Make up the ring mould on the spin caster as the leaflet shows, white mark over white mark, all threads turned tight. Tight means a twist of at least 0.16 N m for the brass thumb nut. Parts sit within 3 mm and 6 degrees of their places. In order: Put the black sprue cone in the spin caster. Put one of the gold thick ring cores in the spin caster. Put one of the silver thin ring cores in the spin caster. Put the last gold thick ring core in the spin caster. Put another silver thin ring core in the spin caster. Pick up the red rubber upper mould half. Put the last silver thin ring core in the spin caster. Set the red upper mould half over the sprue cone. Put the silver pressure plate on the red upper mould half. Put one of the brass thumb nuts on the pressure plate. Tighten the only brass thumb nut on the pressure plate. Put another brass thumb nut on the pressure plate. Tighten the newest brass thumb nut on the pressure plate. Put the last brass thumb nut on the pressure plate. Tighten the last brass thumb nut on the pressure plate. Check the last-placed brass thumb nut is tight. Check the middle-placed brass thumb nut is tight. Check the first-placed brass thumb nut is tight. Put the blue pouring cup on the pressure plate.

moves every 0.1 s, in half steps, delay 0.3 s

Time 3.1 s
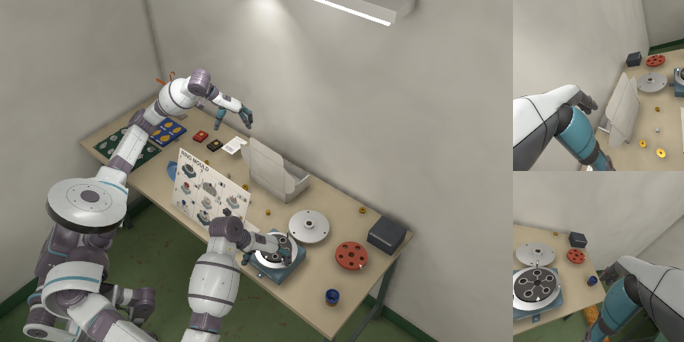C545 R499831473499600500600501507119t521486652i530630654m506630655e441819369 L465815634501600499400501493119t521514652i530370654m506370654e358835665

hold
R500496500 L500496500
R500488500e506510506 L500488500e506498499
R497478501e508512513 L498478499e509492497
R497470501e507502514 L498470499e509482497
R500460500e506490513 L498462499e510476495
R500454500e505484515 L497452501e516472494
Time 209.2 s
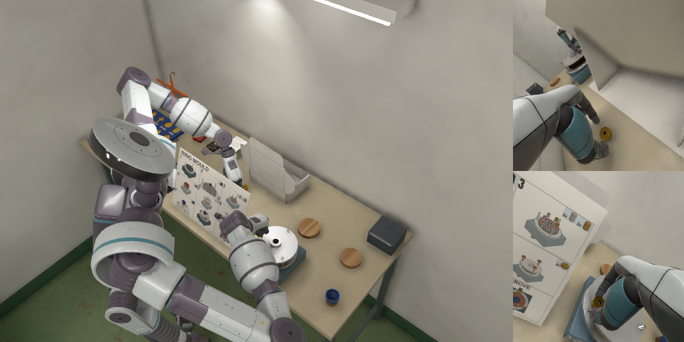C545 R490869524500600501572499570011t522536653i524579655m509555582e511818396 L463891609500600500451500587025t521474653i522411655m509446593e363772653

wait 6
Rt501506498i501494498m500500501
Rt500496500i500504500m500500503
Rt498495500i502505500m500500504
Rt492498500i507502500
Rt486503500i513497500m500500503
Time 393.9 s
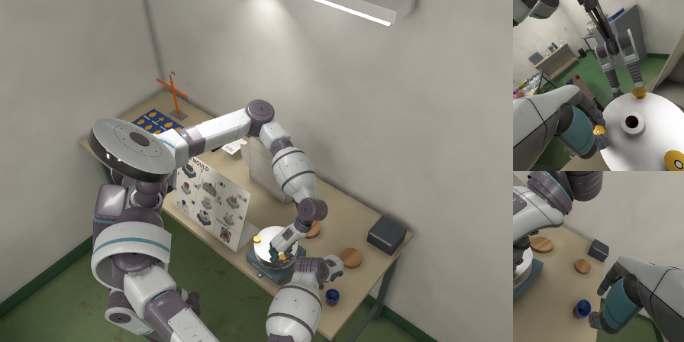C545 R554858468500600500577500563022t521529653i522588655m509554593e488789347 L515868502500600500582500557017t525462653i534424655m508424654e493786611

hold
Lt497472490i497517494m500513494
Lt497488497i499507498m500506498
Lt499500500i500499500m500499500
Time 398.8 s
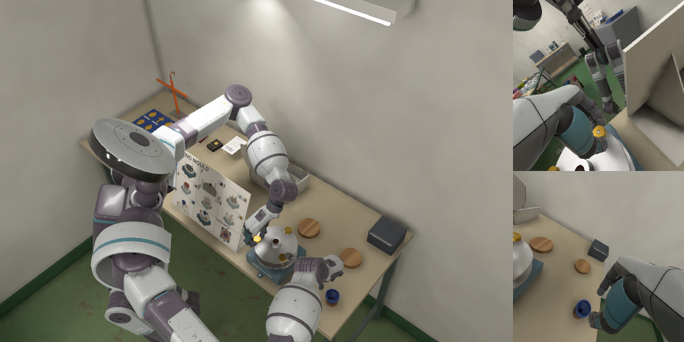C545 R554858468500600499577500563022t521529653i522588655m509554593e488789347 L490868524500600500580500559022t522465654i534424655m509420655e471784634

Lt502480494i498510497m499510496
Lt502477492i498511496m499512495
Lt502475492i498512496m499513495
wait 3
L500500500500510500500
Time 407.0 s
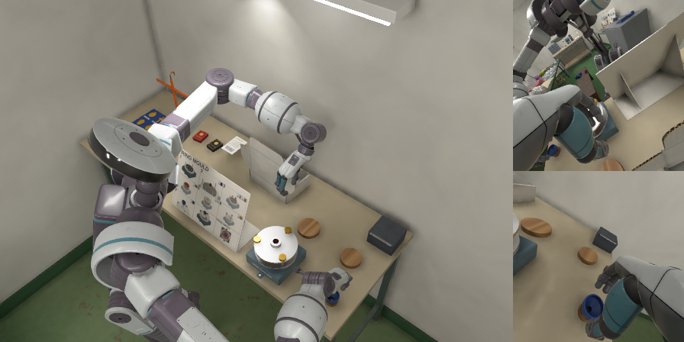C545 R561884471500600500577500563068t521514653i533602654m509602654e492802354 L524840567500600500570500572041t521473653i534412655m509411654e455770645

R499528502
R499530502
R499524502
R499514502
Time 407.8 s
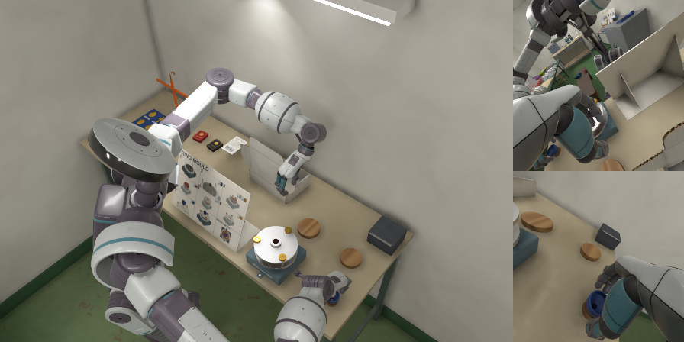C545 R561891472500600500577500563068t521514653i533602654m509602654e492806356 L524840567500600500570500572041t521473653i534412655m509411654e455770645

Ri500495500
Rt500505500i500495500m500495500
Rt500504500i500495500m500495500
Rt500504500i500495500m500495500
Rt500504500i500495500m501495500
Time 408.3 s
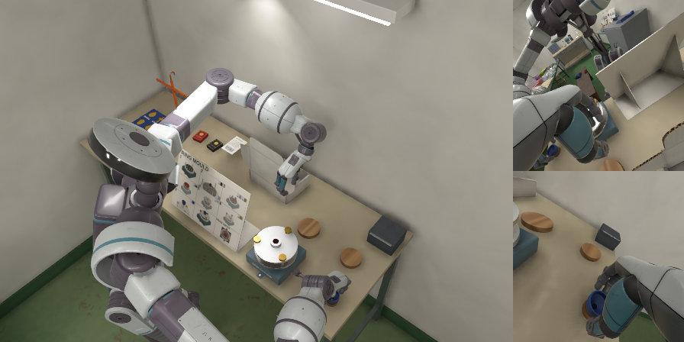C545 R561891472500600500577500563057t522519653i533596654m509597654e492806356 L524840567500600500570500572041t521473653i534412655m509411654e455770645

Rt500504500i500496500m501500500
Rt500504500i500496500
Rt500499500i500499500m500502500
Rt500506499i500498499m499495499
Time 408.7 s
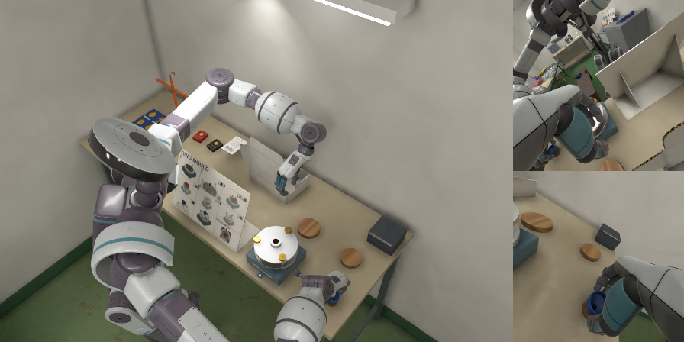C545 R561891472500600500577500563049t522523653i533591654m509592655e492806356 L524840567500600500570500572041t521473653i534412655m509411654e455770645

Rt501513498i499494499m499492498
Rt501519496i499491498m500490497
Rm500491498
Rt501519497i499491499m500490498
Rt501518497
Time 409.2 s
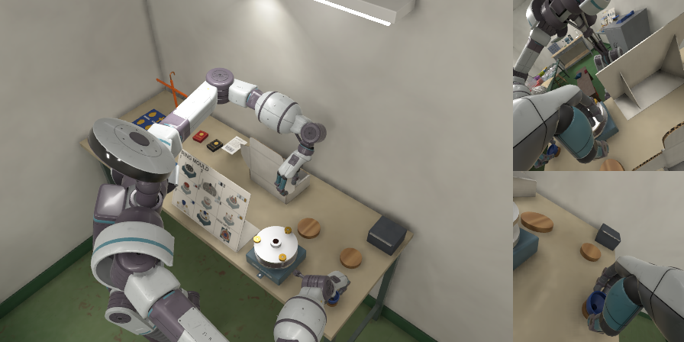C545 R561891472500600500577500563045t522524653i533589654m509592654e492806356 L524840567500600500570500572041t521473653i534412655m509411654e455770645

hold
Ri499491498
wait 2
R500482500
R499460502
R490436510500498500500e507466492
R474424522e509464496
R455424539500498500500e511474501
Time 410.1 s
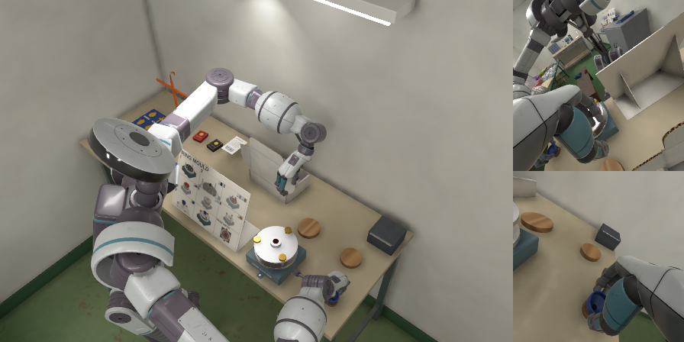C545 R561888472500600500577500563045t522525653i533588654m509591654e492804355 L524840567500600500570500572041t521473653i534412655m509411654e455770645

R443432553500496500500e516484512
R434444559e520492521
R432448563499496502500e524494527
R429452565e529496535
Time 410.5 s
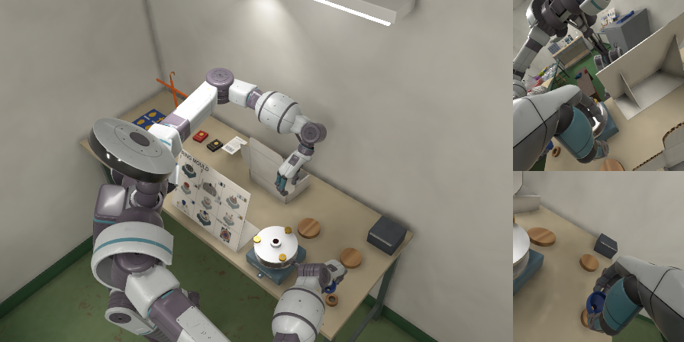C545 R554873478500600500576499565045t522525653i533588654m509591654e494799355 L524840567500600500570500572041t521473653i534412655m509411654e455770645

R426458566499496502500e533500539
R428462567500496500500e534502545
R428462567500496500500e536500550
R425462568e538500558
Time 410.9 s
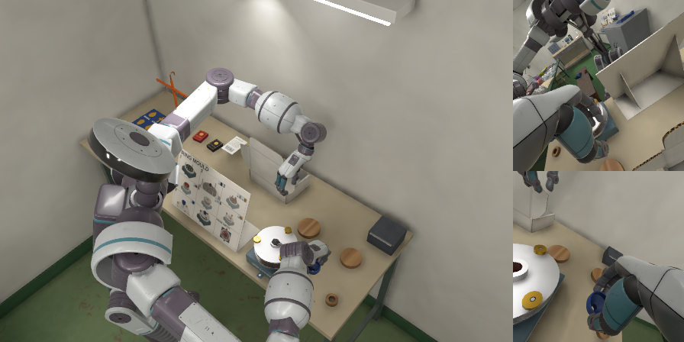C545 R539862491500600500575500566045t522525653i533588654m509591654e500798362 L524840567500600500570500572041t521473653i534412655m509411654e455770645

R425466568499496502500e539504566
R429474565e538506567
R433484561500496500500e535510568
R445502549500496500500e525516558
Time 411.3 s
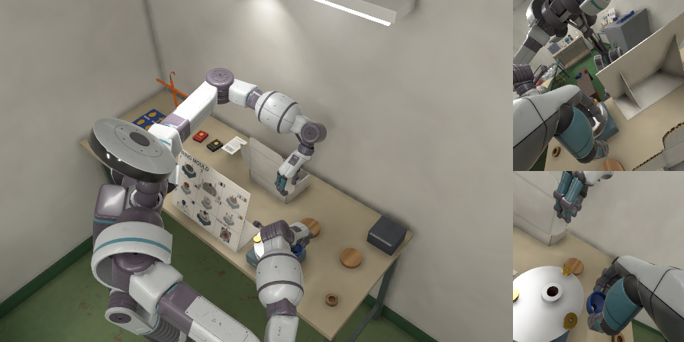C545 R523854506500600500573500568045t522525653i533588654m509591654e508799374 L524840567500600500570500572041t521473653i534412655m509411654e455770645

R461516536e515522543
R478524519e505520524
R492526507
R498516499
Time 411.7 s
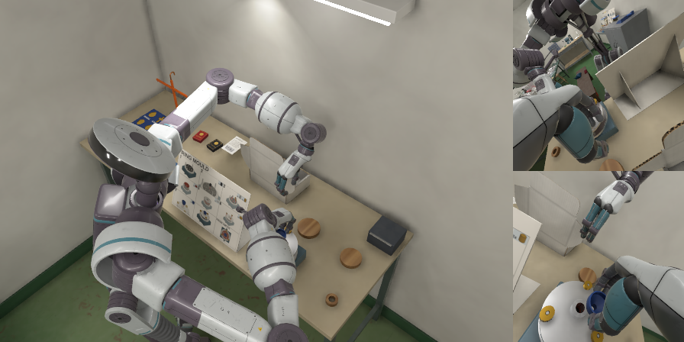C545 R510853518500600500571500570045t522525653i533588654m509591654e513802387 L524840567500600500570500572041t521473653i534412655m509411654e455770645

hold
hold
hold
R502500504
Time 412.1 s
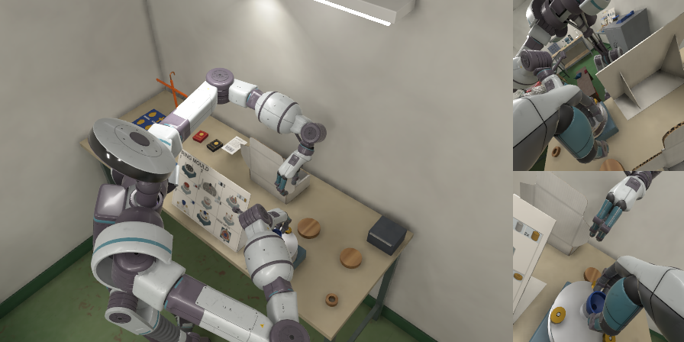C545 R508857520500600500571500570045t522525653i533588654m509591654e513805388 L524840567500600500570500572041t521473653i534412655m509411654e455770645

R504502505503500499500
hold
R500500500
hold
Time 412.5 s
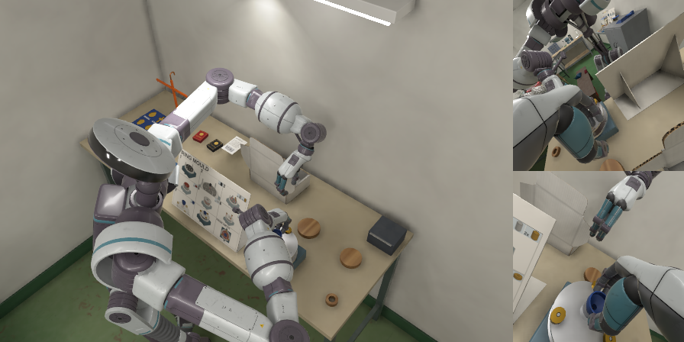C545 R509857520500600501571499570045t522525653i533588654m509591654e513805388 L524840567500600500570500572041t521473653i534412655m509411654e455770645

hold
hold
R498502499498500499500
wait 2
R500500500
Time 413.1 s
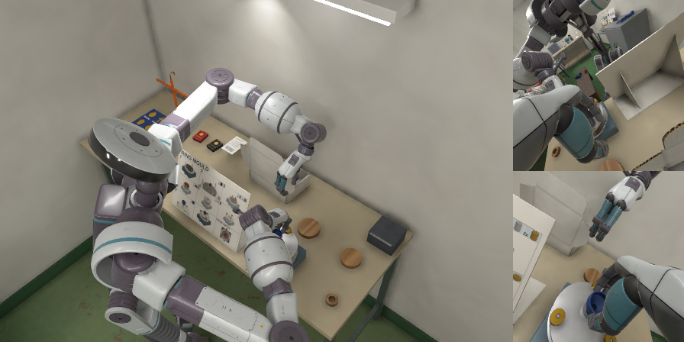C545 R508858520501600501571499570045t522525653i533588654m509591654e513805388 L524840567500600500570500572041t521473653i534412655m509411654e455770645

R500502500
hold
R500502500
hold
hold
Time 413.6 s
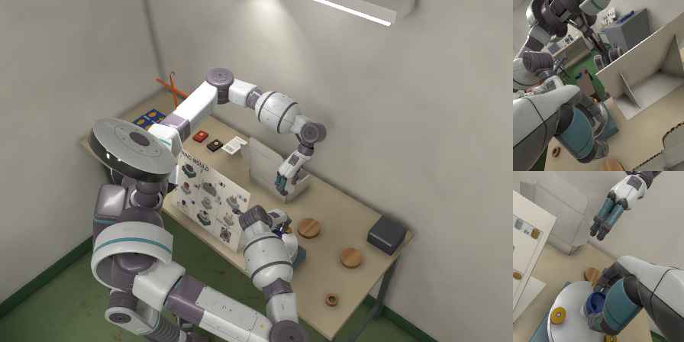C545 R508858520501600500571499570045t522525653i533588654m509591654e513806388 L524840567500600500570500572041t521473653i534412655m509411654e455770645

R500500500
R500502500
R500504500
R500508500
R500510500
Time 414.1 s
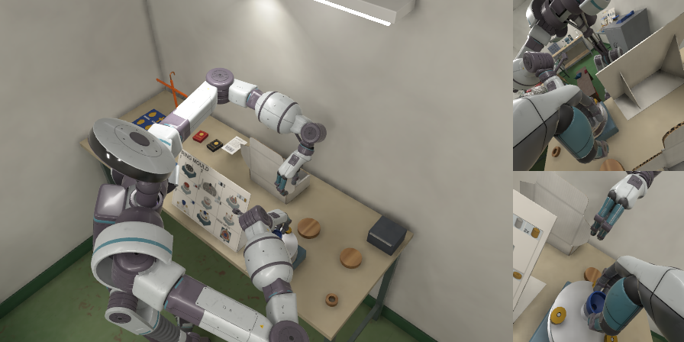C545 R508859520501600500571499570045t522525653i533588654m509591654e512806388 L524840567500600500570500572041t521473653i534412655m509411654e455770645

R500512500
R498510499
R498506499
R500502500
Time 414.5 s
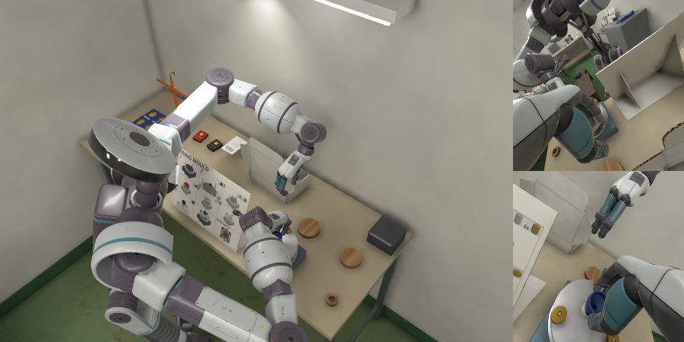C545 R508861520501600500571499570045t522525653i533588654m509591654e512808388 L524840567500600500570500572041t521473653i534412655m509411654e455770645

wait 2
Rt500512498i500494499m500494499
Rt500503500i500499500m500499500
Rt500499500i500501500m500501500
hold
Rt500499500i500501500m500501500
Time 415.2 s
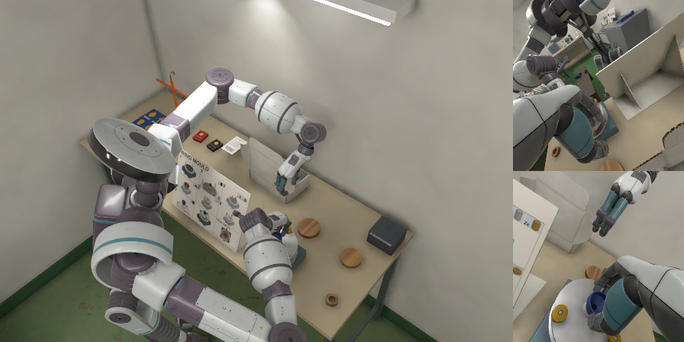C545 R508862520501600500571499570048t522523653i534590655m509593655e512808388 L524840567500600500570500572041t521473653i534412655m509411654e455770645

hold
Rt500497500i500504500m500504500
Rt500493500i500508500m500507500
Rt500493500i500509500m500507500
Rt500496500m500504500
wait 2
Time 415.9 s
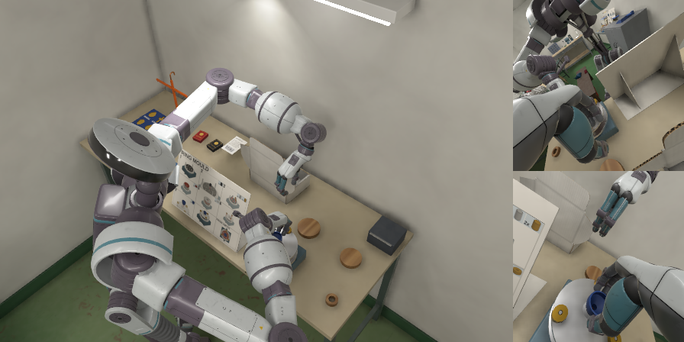C545 R508862520501600500571499570059t522518653i534596655m509598655e512808388 L524840567500600500570500572041t521473653i534412655m509411654e455770645

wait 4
R500498500
hold
R500494500
R500482500
R502464497e508472498
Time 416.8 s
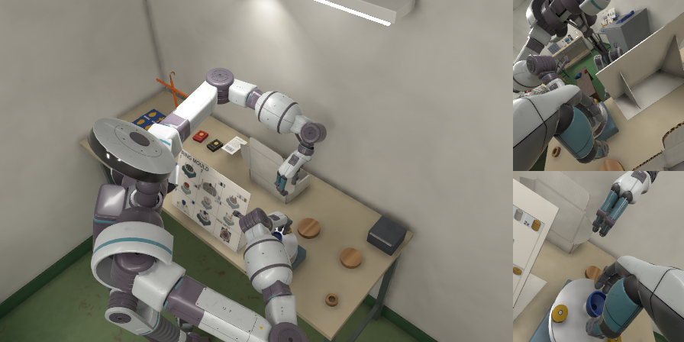C545 R508862520501600500571499570064t521516653i534600655m509601655e512808388 L524840567500600500570500572041t521473653i534412655m509411654e455770645

R504444489e510458490
R510434474e503452474
R518440448e486454444
R525452427e469456420
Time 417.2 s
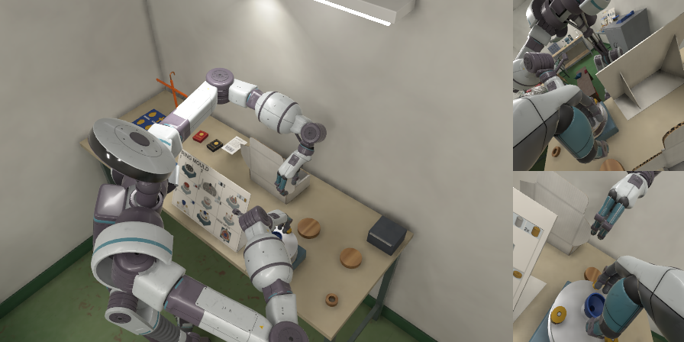C545 R509856520501600501571499570064t521516653i534600655m509601655e513803387 L524840567500600500570500572041t521473653i534412655m509411654e455770645

R530468414499500502500e456462406
R531476412e449468407
R529480420e447472415
R526484430e451474429
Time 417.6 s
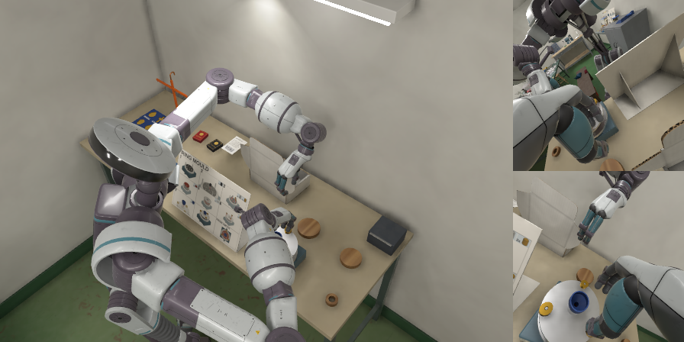C545 R513845508501600501571499570064t521516653i534600655m509601655e507794371 L524840567500600500570500572041t521473653i534412655m509411654e455770645

R524486442
R518490453
R513492464
R508496477
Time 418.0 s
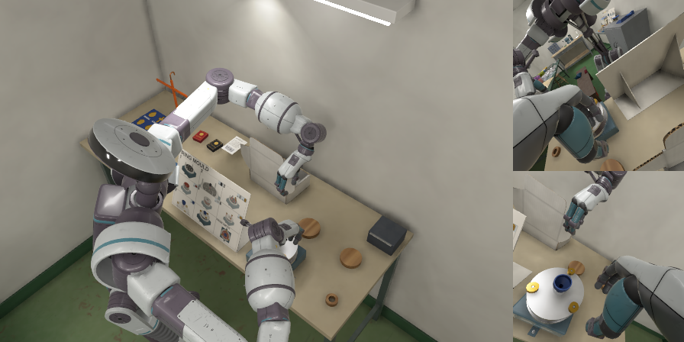C545 R519840491501600500571499570064t521516653i534600655m509601655e496788355 L524840567500600500570500572041t521473653i534412655m509411654e455770645

R504498489
hold
hold
hold
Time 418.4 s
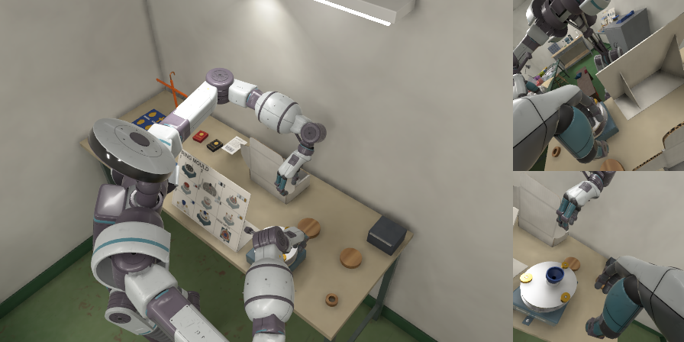C545 R521839484500600501571499570064t521516653i534600655m509601655e492787350 L524840567500600500570500572041t521473653i534412655m509411654e455770645

hold
hold
hold
hold
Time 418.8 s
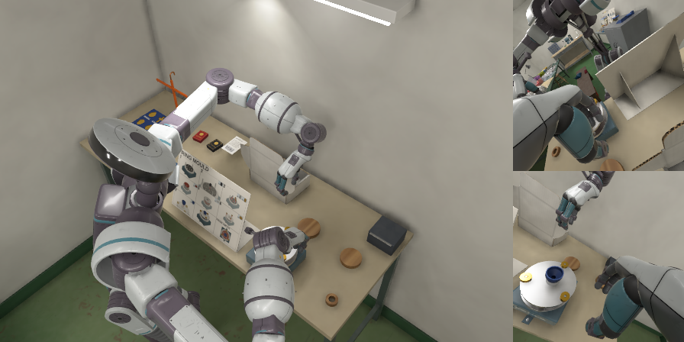C545 R521839484500600500571500570064t521516653i534600655m509601655e492787350 L524840567500600500570500572041t521473653i534412655m509411654e455770645

hold
hold
hold
hold
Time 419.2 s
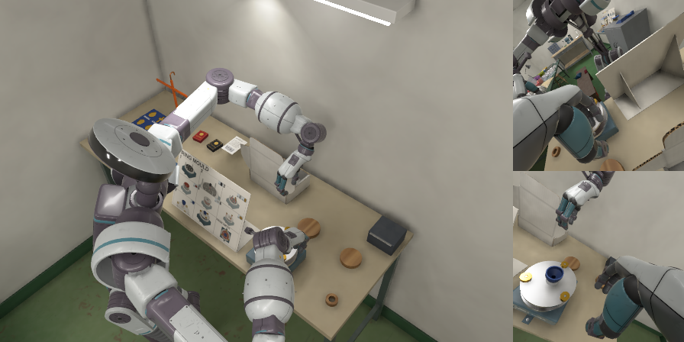C545 R521839484500600500571500570064t521516653i534600655m509601655e492787350 L524840567500600500570500572041t521473653i534412655m509411654e455770645

hold
hold
hold
hold
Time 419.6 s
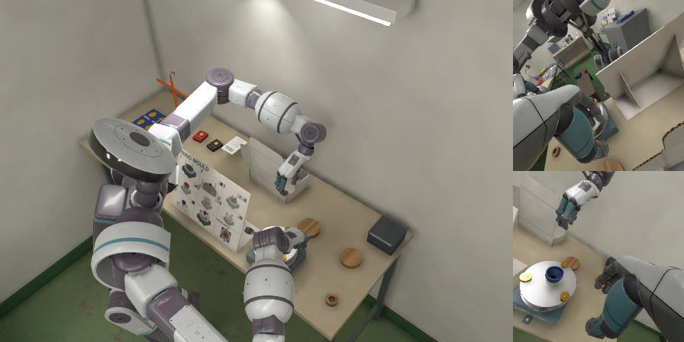C545 R521839484500600500571500570064t521516653i534600655m509601655e492787350 L524840567500600500570500572041t521473653i534412655m509411654e455770645

done
